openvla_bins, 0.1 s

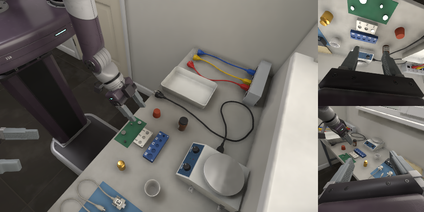R -331 104 410, 96 4 27, 21 51 -83, 94. L -82 19 615, 46 71 54, 45 -70 55, 60. Camera 652, 5 -60 -80

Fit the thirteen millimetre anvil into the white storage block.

done
